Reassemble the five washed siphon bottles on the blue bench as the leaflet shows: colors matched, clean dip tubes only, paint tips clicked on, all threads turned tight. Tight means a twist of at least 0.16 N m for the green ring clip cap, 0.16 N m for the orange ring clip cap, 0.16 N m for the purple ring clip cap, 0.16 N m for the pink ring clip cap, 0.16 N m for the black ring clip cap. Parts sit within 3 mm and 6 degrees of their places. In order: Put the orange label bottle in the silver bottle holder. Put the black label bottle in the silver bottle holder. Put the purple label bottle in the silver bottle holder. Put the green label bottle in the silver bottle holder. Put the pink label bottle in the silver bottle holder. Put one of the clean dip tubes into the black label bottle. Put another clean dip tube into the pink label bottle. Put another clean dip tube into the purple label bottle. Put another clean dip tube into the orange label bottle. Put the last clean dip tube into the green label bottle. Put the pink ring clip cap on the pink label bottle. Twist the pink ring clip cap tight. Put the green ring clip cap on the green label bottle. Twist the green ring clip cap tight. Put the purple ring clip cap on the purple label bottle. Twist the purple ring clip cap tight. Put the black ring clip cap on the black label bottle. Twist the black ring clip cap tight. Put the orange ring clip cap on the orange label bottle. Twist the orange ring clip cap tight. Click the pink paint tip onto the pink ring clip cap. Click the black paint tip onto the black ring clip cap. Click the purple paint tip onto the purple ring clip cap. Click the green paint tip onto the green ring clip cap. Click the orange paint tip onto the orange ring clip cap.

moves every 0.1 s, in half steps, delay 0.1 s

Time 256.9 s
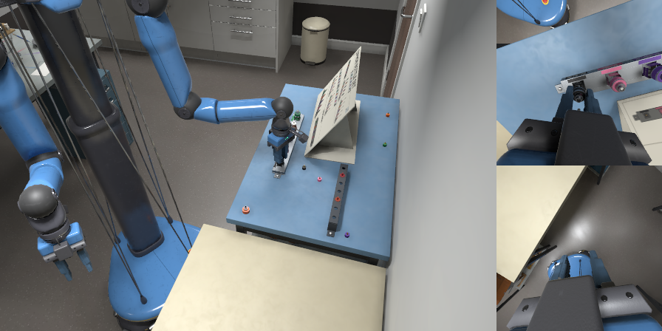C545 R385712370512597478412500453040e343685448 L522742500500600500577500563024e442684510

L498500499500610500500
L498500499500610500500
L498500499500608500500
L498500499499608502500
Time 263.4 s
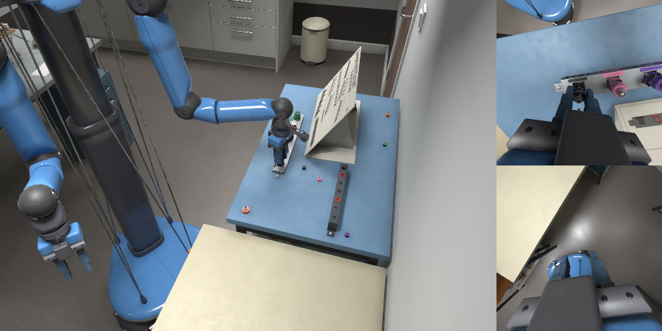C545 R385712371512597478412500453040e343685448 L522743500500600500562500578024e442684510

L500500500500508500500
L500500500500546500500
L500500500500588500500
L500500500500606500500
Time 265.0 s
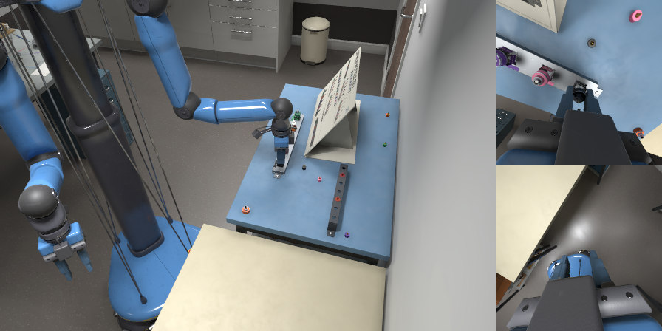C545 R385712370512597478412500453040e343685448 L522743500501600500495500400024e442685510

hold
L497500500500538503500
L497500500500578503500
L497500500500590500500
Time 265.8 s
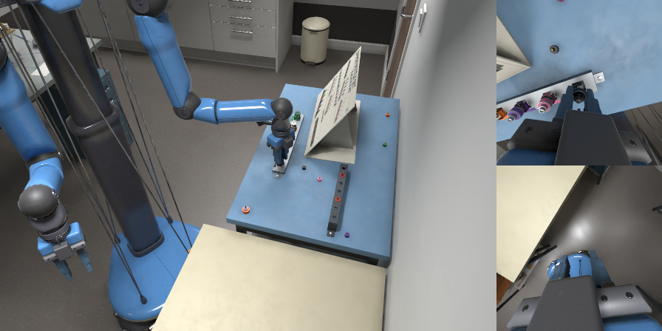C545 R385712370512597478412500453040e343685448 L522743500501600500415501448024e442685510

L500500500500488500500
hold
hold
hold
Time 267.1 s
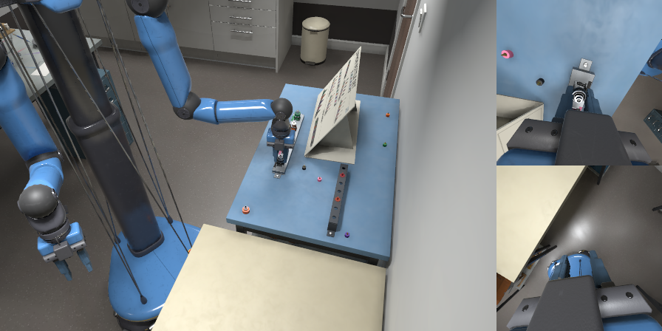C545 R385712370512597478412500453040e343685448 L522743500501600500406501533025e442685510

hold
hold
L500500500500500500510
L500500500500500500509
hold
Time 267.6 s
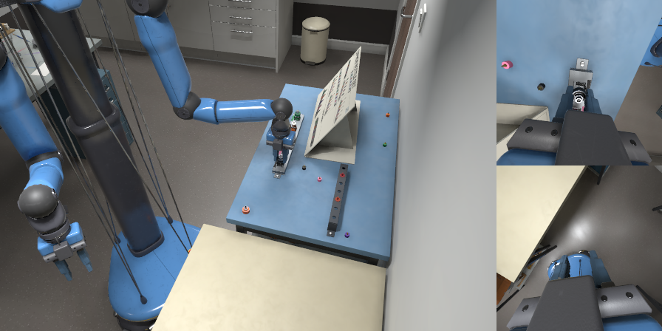C545 R385712371512597478412500453040e343685448 L522743500501600501407501536024e442685510

hold
hold
hold
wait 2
L499478502499500502519
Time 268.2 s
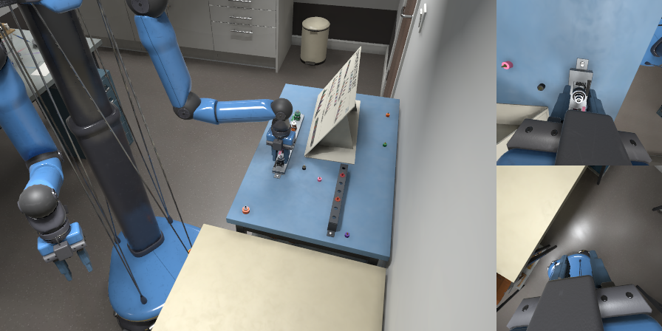C545 R385712371512597478412500453040e343685448 L522743500501600500407501536033e442685510

L498458499
L492458488502494501500
L483470473502484501500
L466486450500468500500
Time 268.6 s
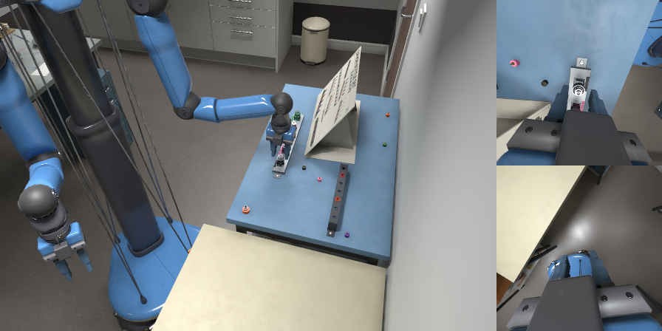C545 R385712371512597478412500453040e343685448 L521736499500600500406500535047e442685510

L453502428500454500500
L446510418500448500500
L443514415497446500500
L443516415497446500500
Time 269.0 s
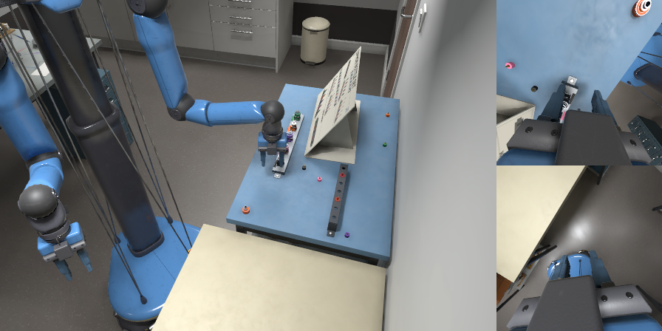C545 R385712371511597478412500453040e343685448 L512736484500600501400500504052e436685509

L446516415499446502500
L444516413499444502500
L446514415497446500500
L449516423497452500500
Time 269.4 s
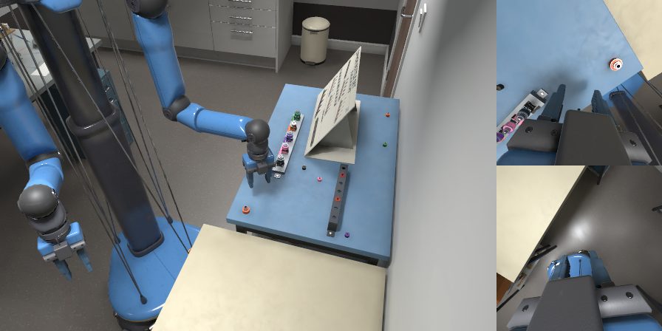C545 R385712371511597478412500453040e343685448 L498740463500600501409500458052e433685509

L456518434499458502500
L469518452500470500500
L483518471498482499500
L491512485497492500500
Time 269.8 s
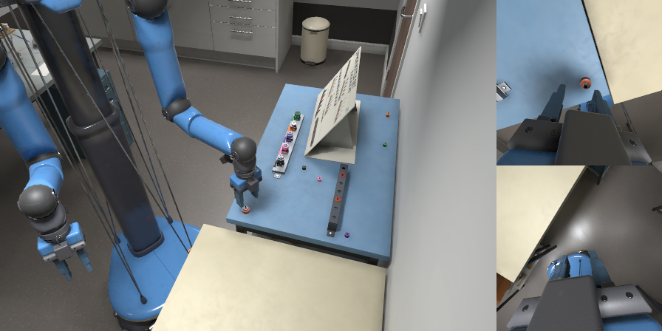C545 R385712370512597478412500453040e343685448 L490743450500600501424501435052e433685507

hold
hold
hold
hold
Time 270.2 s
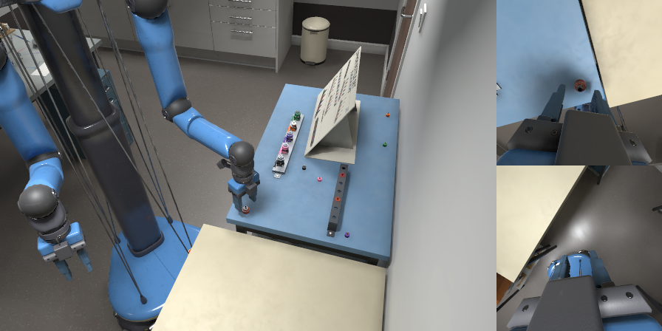C545 R385712371512597478412500453040e343685448 L489744449500600500426500433052e433685507

L498518499
L500536497
L500538497500498500500
L500530497
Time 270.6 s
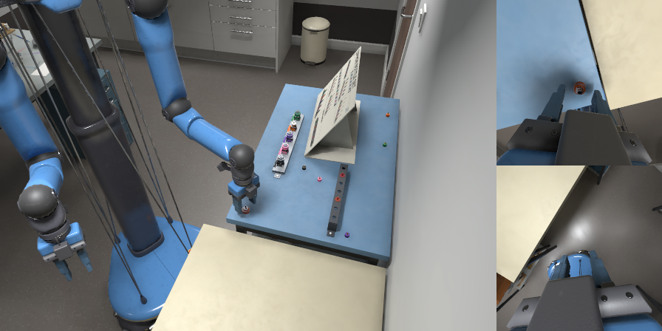C545 R385712370512597478412500453040e343685448 L489750449500600500426500433052e434685506

L500516500
hold
hold
L500500500500500500460
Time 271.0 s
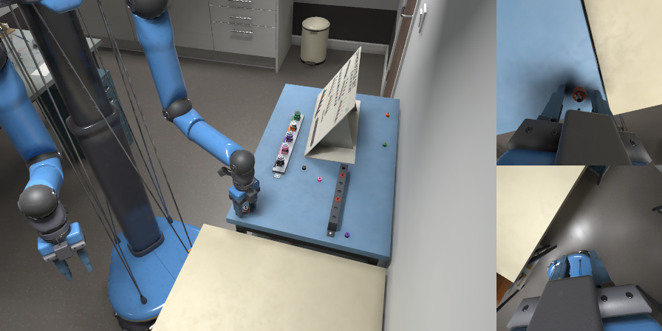C545 R385712371512597478412500453040e343685448 L489753448500600500426500433052e434685506

L500500500500500500460
L500500500500500500460
hold
L500500500500500500462
hold
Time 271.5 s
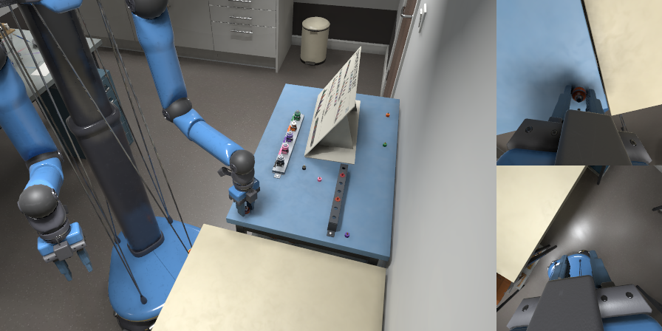C545 R385712370512597478412500453040e343685448 L489753448500600500426500433025e434685506

hold
hold
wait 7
L500476500
L502450504500498500500
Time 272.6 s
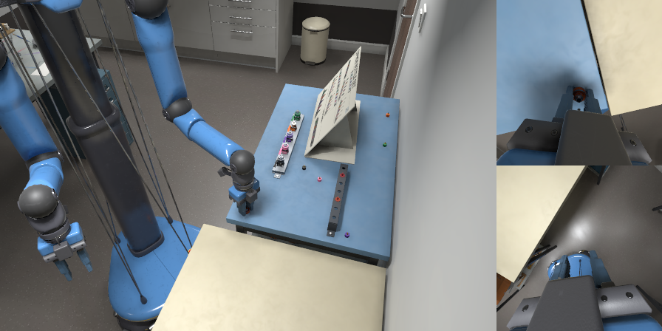C545 R385712370512597478412500453040e343685448 L489751448500600500426500433024e434685506

L508428519500488500500
L515422535500476500500
L527442558502458501500
L538470577502444501500
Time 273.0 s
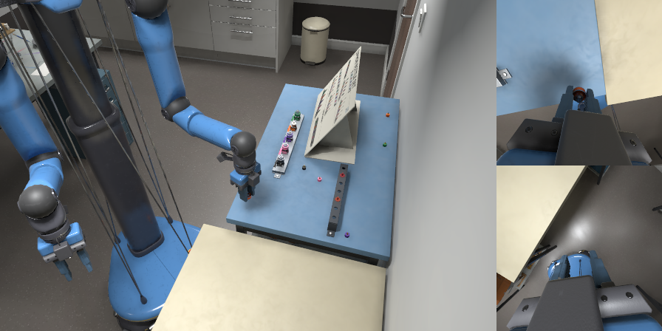C545 R385712370512597478412500453040e343685448 L492737454500600499436500423024e433685508

L543490586502436501500
L544498589502434501500
L544500589501434498500
L544500589501434498500
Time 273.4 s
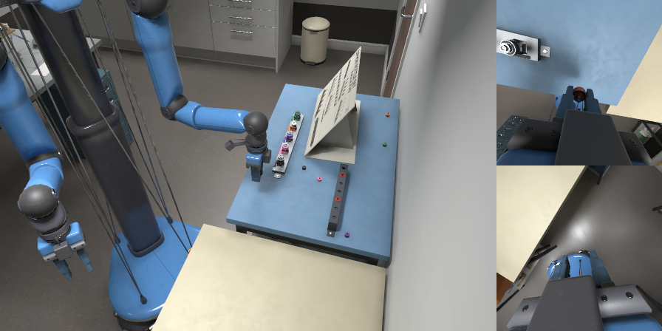C545 R385712371512597478412500453040e343685448 L501734473499600499479499402024e431686510

L541500590503436500500
L544500589503436500500
L544500589501434498500
L544502589500434500500
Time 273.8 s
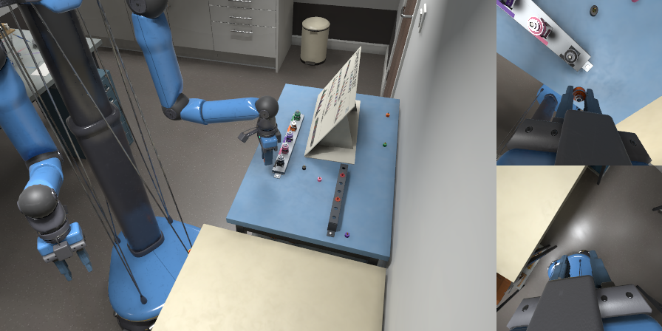C545 R385712370512597478412500453040e343685448 L510734492500600499528499404024e432685511

L544500589502434501500
L545500591503434500500
L544500589503434500500
L544500589500434500500
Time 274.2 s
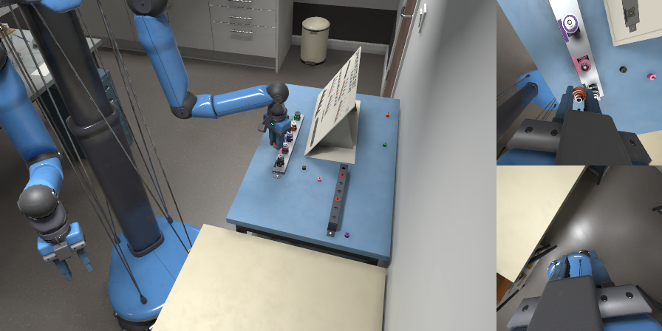C545 R385712371512597478412500453040e343685448 L520734512500600499571500429024e439685511

L544500589501434498500
L544500589503436500500
L544498589502436501500
L542498588500436500500
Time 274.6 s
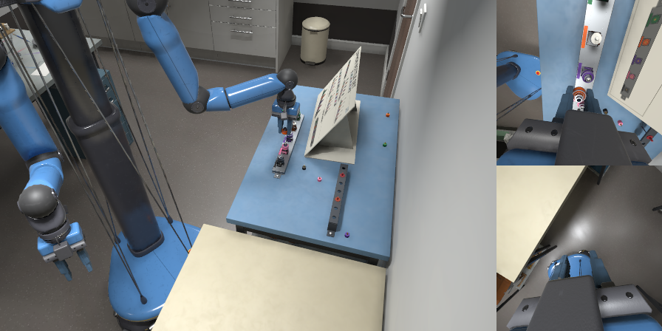C545 R385712370512597478412500453040e343685448 L530734534499600499598501478024e453682517

L538502580501442498500
L534504569501450498500
L524508550501462498500
L515512533503476500500
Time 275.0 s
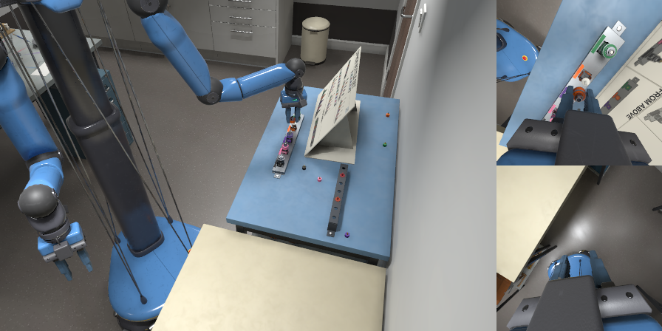C545 R385712371512597478412500453040e343685448 L537735549500600499599500514024e461679522

L506508515502490501500
L502502504500498500500
hold
hold
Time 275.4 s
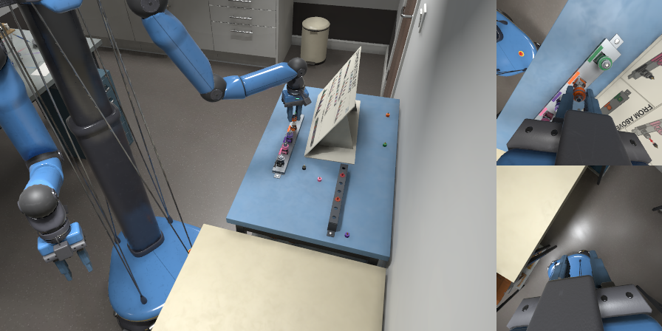C545 R385712371512597478412500453040e343685448 L538737552500600500598500521024e464678524

hold
L501510498
L503520497
L503522497
L501520498
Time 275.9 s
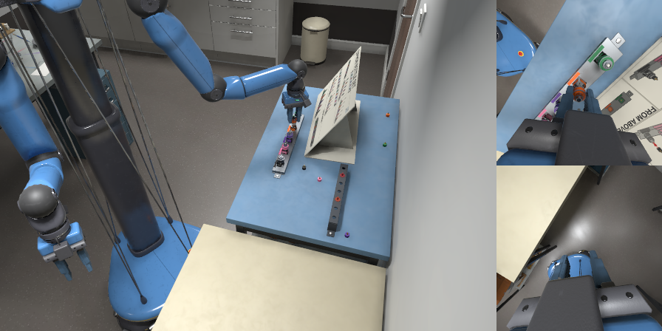C545 R385712371512597478412500453040e343685448 L539739551499600500598501521024e464678524

L500512500
hold
hold
L500502500500548500500
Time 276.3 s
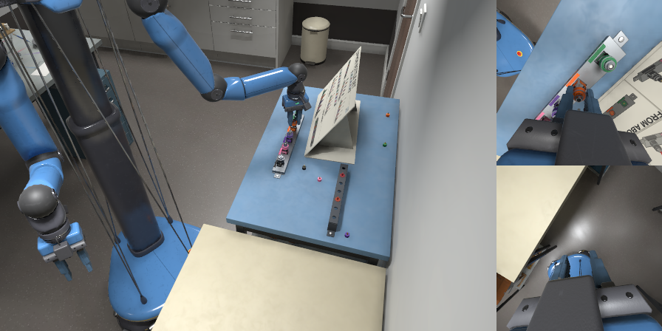C545 R385712370512597478412500453040e343685448 L539742551500600500598500521024e464677524

L500502500500596500500
L500502500500614500500
L500502500500616500500
L500502500500614500500
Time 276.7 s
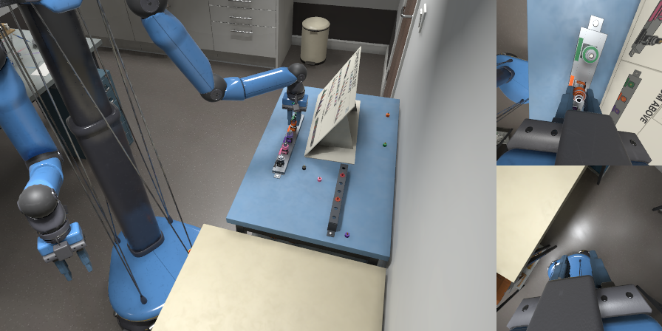C545 R385712371512597478412500453040e343685448 L539742551500600500593500464024e464678524

L500502500500616500500
L500502500500616500500
L500504500500614500500
L501504498500616500500
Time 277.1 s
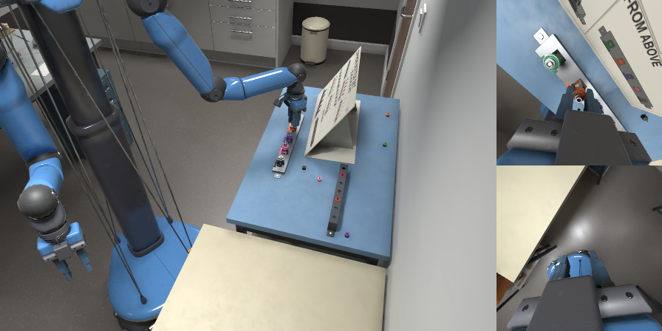C545 R385712371512597478412500453040e343685448 L539742551500600500532500405024e463678524

L501504498500616500500
L501504498499616502500
L501504498499616502500
L500504500500616500500
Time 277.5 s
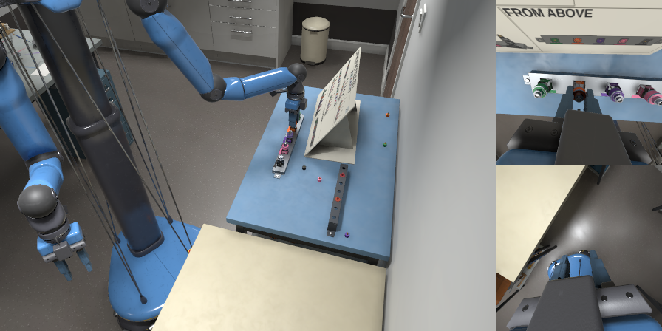C545 R384712371512597478412500453040e343685448 L539742551500600500448500415024e464678524

L500504500498614499500
L501504498500614500500
L501504498500616500500
L501504498500616500500
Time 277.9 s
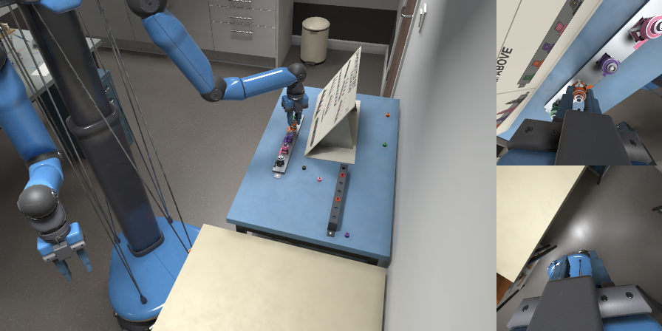C545 R384712370512597478412500453040e343685448 L539742551500600500401500485024e464678524

L500504500500616500500
L500504500500616500500
L500504500499608502500
L500504500499566502500
